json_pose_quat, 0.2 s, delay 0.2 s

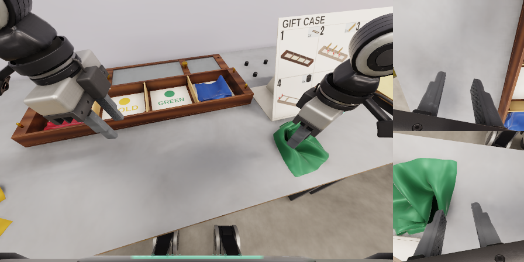R 327 -243 109, 0 0 -100, -58 82 0, 36. L 317 168 172, 5 -17 -98, 100 1 5, 36. Base. Head 0 52. Camera 115 0 408, 61 0 -79, 0 -100 0
{"right": {"position": [0.327, -0.243, 0.109], "rotation": [0.002, -0.303, 0.953, 0.001], "gripper": 0.036}, "left": {"position": [0.317, 0.168, 0.172], "rotation": [0.078, 0.703, 0.705, -0.044], "gripper": 0.036}, "base": [0.000, 0.000, 0.000], "head": [0.000, 0.909]}

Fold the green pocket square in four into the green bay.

{"right": {"position": [0.304, -0.275, 0.086], "rotation": [0.003, -0.177, 0.984, 0.000]}, "left": {"rotation": [0.077, 0.703, 0.706, -0.044]}}
